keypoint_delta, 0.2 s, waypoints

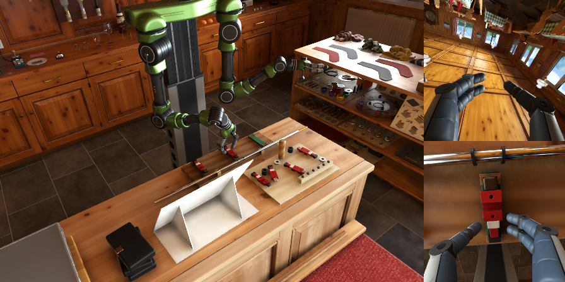R 25 1046 1395, -3 100 -1, -81 -3 -58, 42, tips 0 -30 145, 12 29 147, -12 29 146. L 544 725 1637, 71 -13 -69, 70 21 68, 31, tips 0 25 146, 12 -24 147, -12 -24 147. Base. Camera 1967, -3 58 81, 100 6 0

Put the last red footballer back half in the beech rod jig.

R500489500504500503496499497t500500500i500500500m500500500 L500500500503501503497499497t500500500i500500500m500500500 B500500500
